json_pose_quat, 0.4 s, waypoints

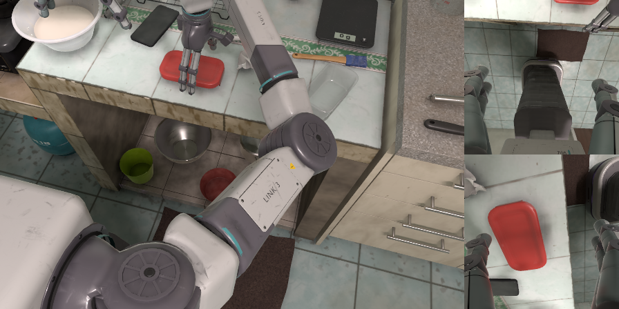R 633 -127 103, 1 2 -100, -99 14 -1, 126, tips 0 -75 146, 12 74 147, -12 74 147. L 494 27 334, 0 0 -100, 0 -100 0, 126, tips 0 75 145, 12 -74 147, -12 -74 147. Camera 46 -351 775, 48 11 -87, 25 -97 1
{"right": {"position": [0.633, -0.127, 0.103], "rotation": [0.008, -0.654, 0.756, 0.003], "gripper": 0.126, "thumb": [0.000, -0.075, 0.146], "index": [0.012, 0.074, 0.147], "middle": [-0.012, 0.074, 0.147]}, "left": {"position": [0.494, 0.027, 0.334], "rotation": [0.001, -1.000, 0.000, 0.001], "gripper": 0.126, "thumb": [0.000, 0.075, 0.145], "index": [0.012, -0.074, 0.147], "middle": [-0.012, -0.074, 0.147]}}

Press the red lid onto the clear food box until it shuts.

{"right": {"position": [0.685, -0.084, 0.097], "rotation": [0.003, -0.707, 0.708, 0.000]}}
